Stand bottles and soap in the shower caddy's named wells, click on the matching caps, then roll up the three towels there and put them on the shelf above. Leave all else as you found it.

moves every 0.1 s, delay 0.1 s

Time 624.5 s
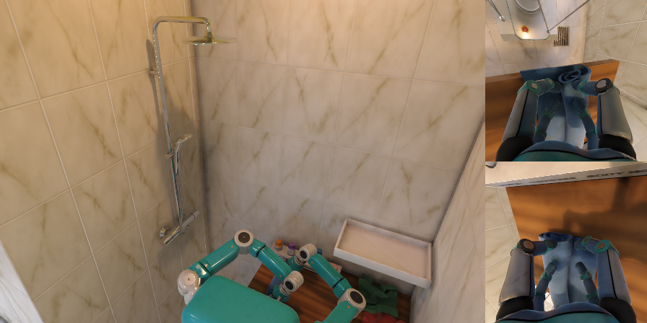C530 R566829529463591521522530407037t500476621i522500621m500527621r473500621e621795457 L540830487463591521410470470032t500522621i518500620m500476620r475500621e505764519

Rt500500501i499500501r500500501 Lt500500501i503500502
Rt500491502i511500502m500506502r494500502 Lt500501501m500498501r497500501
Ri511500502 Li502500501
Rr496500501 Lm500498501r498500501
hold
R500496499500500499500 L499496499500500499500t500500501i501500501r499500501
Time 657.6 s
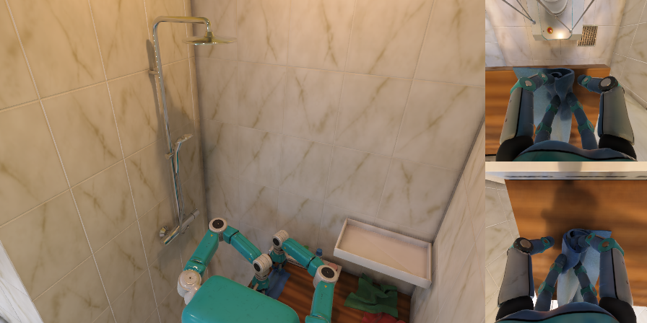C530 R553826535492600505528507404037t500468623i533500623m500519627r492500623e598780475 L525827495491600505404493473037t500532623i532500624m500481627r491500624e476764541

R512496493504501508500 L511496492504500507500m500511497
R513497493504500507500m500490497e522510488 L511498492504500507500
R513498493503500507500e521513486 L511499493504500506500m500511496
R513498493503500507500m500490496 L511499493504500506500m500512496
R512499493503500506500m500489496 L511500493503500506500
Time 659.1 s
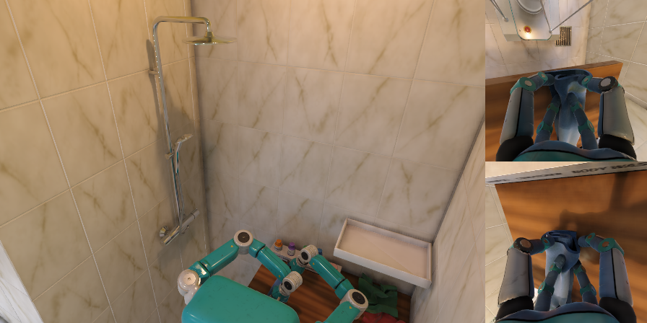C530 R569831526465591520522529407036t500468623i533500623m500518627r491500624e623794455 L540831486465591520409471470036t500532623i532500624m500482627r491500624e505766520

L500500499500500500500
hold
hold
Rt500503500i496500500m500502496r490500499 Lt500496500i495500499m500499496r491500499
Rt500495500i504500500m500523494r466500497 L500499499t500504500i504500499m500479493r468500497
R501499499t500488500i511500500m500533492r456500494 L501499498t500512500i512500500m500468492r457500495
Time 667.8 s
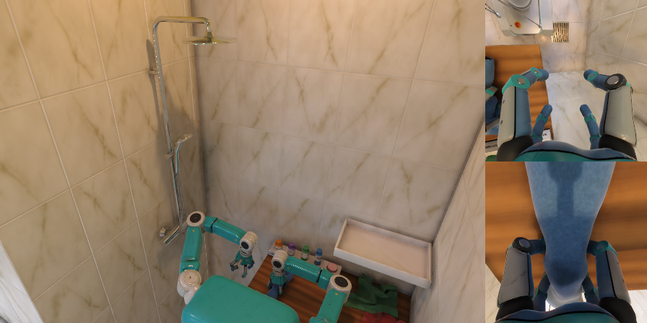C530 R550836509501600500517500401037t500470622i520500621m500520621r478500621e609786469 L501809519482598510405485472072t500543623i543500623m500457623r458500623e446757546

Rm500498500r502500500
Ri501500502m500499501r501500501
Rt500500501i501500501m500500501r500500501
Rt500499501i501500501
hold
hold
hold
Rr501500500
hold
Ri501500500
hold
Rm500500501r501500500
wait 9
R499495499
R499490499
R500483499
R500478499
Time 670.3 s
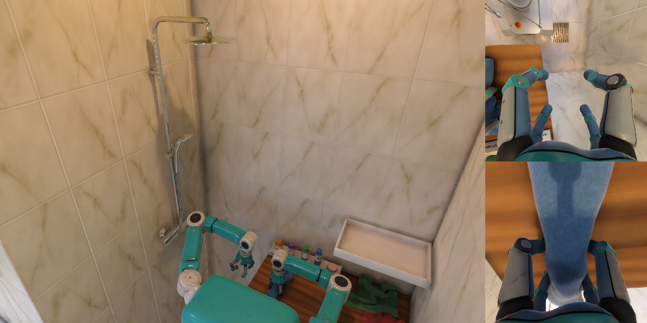C530 R550833509501600500517500401039t500469623i523500623m500522624r476500623e609784469 L501809519482598510405485472072t500543623i543500623m500457623r458500623e446757546

R500476499
R501477497
R503477496501501500500
R505478495501503500500
R506478494501504499500
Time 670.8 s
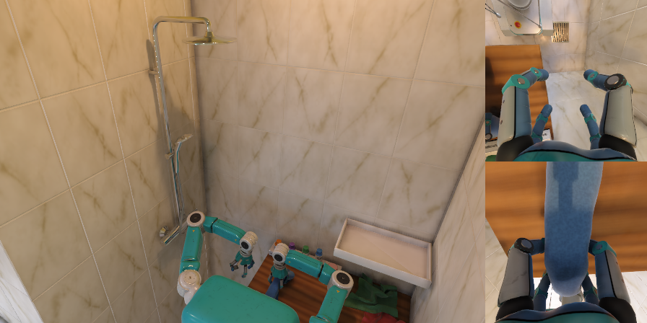C530 R551822508501600501516501401039t500469623i523500623m500522624r476500623e610778468 L501809519482598510405485472072t500543623i543500623m500457623r458500623e446757546

R506479493501504499500e505483496
R506479493501504499500e507479494
R506478493501503499500e506480494
R506478494502503499500e507484493
R506479494502504499500
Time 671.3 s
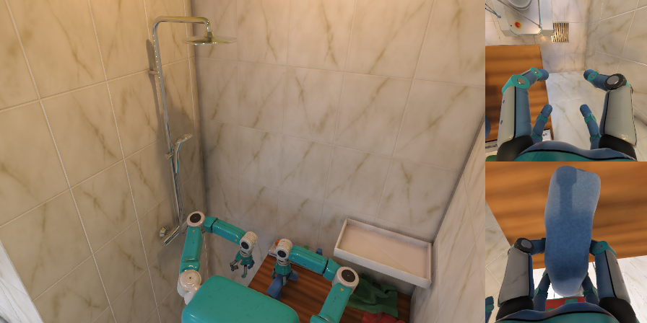C530 R554810504502600503509503400039t500469623i523500623m500522624r476500623e614768465 L501809519482598510405485472072t500543623i543500623m500457623r458500623e446757546

R505483495
R503488496500502500500
hold
R500497498
hold
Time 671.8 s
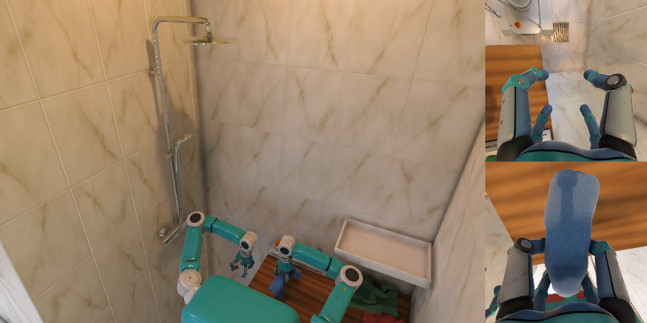C530 R556804503503600505505504400039t500469623i523500623m500522624r476500623e615765464 L501809519482598510405485472072t500543623i543500623m500457623r458500623e446757546

hold
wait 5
R500498499
R502493497501502500500e503489495
R506487493502504499500e506480490
R510479488504507499500e510478485
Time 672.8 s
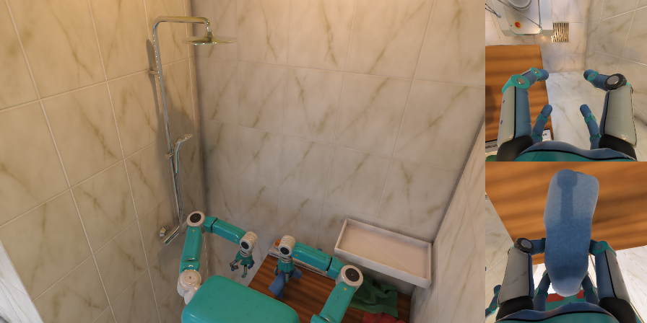C530 R557803502503600505503505400039t500469623i523500623m500522624r476500623e616761462 L501810519482598510405485472072t500543623i543500623m500457623r458500623e446757546

R513472485505509499500
R514469484505510499500
R514470484505510499500
R515470484505510499500e510480479
R515470484504510499500e509473474
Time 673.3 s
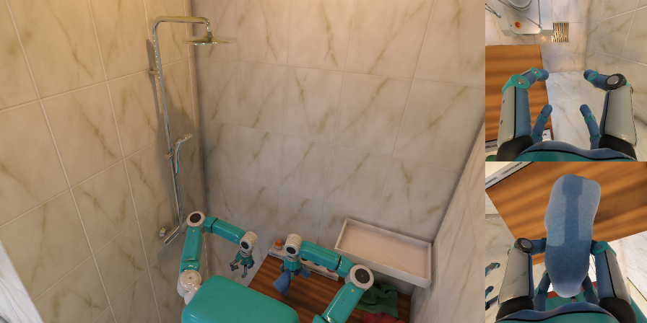C530 R565787494507599515485516402039t500469623i523500623m500522624r476500623e622750451 L501809519482598510405485472072t500543623i543500623m500457623r458500623e446757546

R514469484504510499500e507472473
R514470484505509499500
R516470485505510499500
R517471485505511499500
R518471485506511500500e507486472
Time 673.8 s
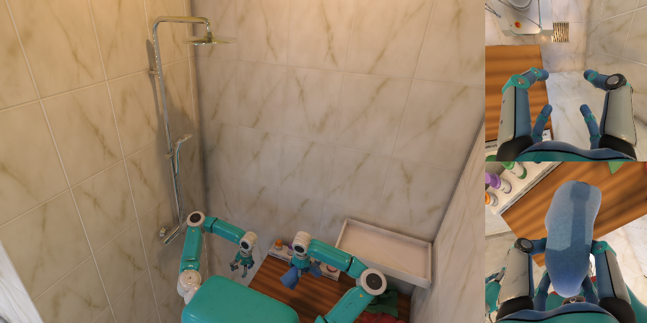C530 R573773486511597521469524408039t500469623i523500623m500522624r476500623e626739437 L501809519482598510405485472072t500543623i543500623m500457623r458500623e446757546

R518471486507511501500e506483466
R519471486507511501500e506486466
R520472486506511501500e506492471
R520472486506511502500e505495474
R520472487507511502500
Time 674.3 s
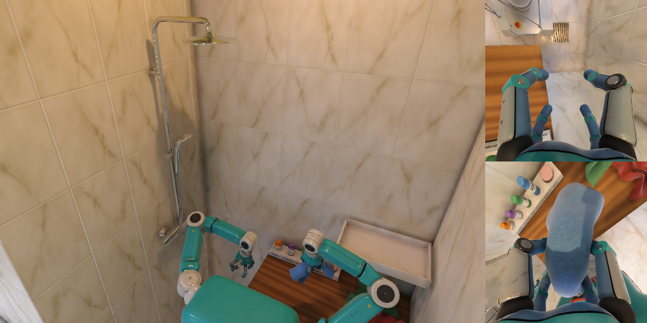C530 R583758479515594530451533420039t500469623i523500623m500522623r476500623e629733421 L501809519482598510405485472072t500543623i543500623m500457623r458500623e446757546

R520472487507511501500
R519472486507511501500
R519472486507511501500e499493473
R520472486506512501500m500500499e498492473
R520472487507512501500
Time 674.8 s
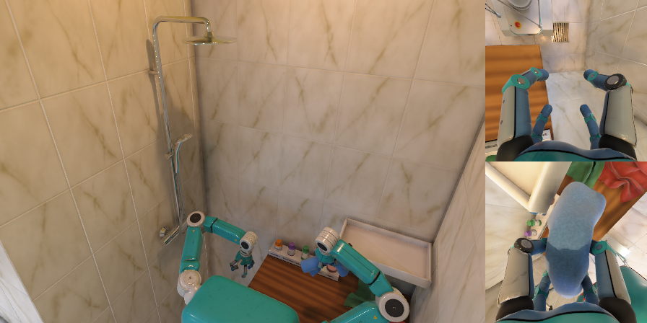C530 R594744472519590539434541437039t500469623i523500623m500522623r476500623e629730407 L501809519482598510405485472072t500543623i543500623m500457623r458500623e446757546

R522474489507511501500
R525476492507511502500e499499481
R528477495506510502500e499499482
R530481499506509502500e501502488
R532485503506508502500i499500500
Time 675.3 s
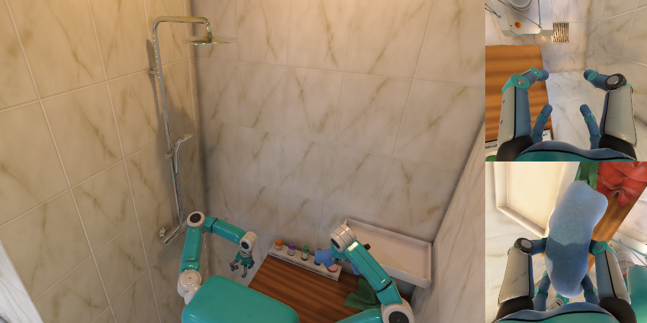C530 R609730467525585546421545458039t500469623i523500623m500522623r476500623e629730399 L501809519482598510405485472072t500543623i543500623m500457623r458500623e446757546

R533487505506507502500
R533488506506507502500
R533489508506507502500
R532491511505507502500
R530494515503506502500
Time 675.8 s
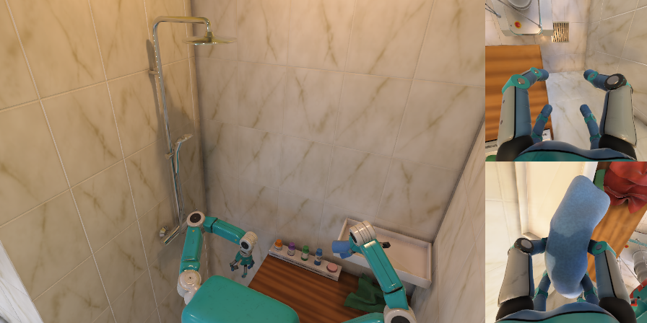C530 R626725471527582550415545472039t500469623i523500623m500522623r476500623e630733398 L501809519482598510405485472072t500543623i543500623m500457623r458500623e446757546

R528496520502505502500
R525499524500503502500
R523502526499502502500
R522503528499503502500
R521503528500503502500
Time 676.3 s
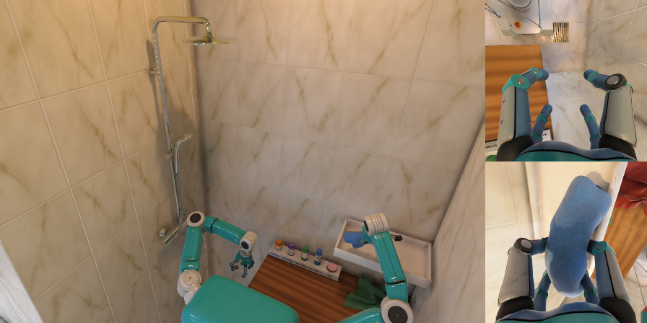C530 R641725483527583549411541479039t500469623i523500623m500522623r476500623e630732408 L501809519482598510405485472072t500543623i543500623m500457623r458500623e446757546

R520504528500502502500e495497522
R520504527499502501500
R516501521499502501500
R510501514
R505500506
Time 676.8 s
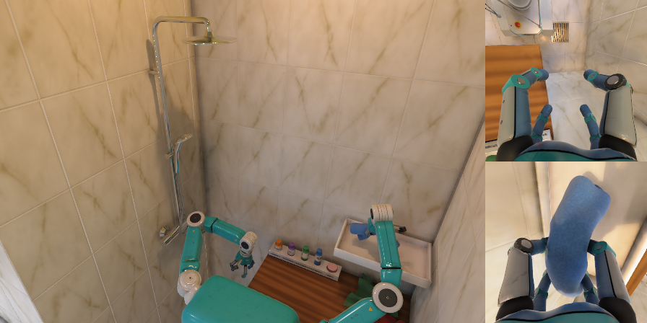C530 R651728496526585546409538482039t500469623i523500623m500522623r476500623e627731420 L501809519482598510405485472072t500543623i543500623m500457623r458500623e446757546

hold
hold
hold
hold
hold
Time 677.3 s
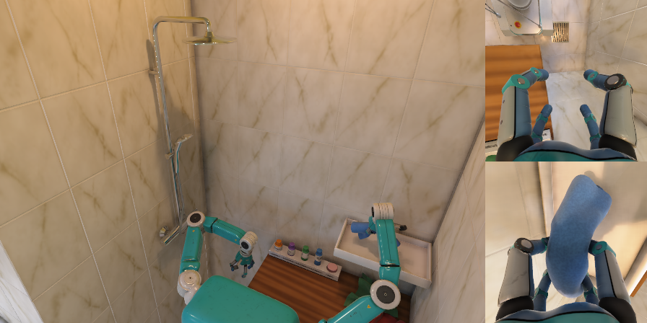C530 R652728497526585546409538482039t500469623i523500623m500522623r476500623e627731420 L501809519482598510405485472072t500543623i543500623m500457623r458500623e446757546

hold
R499498498
hold
hold
hold
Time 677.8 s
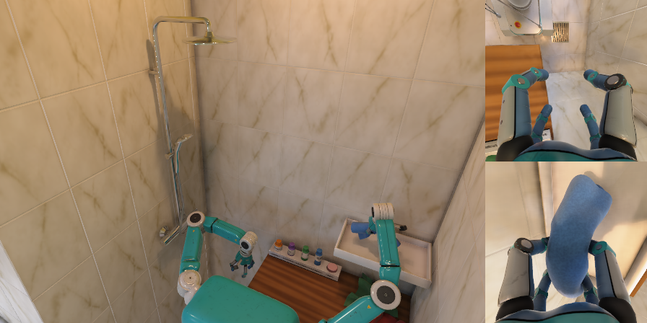C530 R652728497526585546409538482039t500469623i523500623m500522623r476500623e627731420 L501809519482598510405485472072t500543623i543500623m500457623r458500623e446757546

hold
hold
hold
hold
hold
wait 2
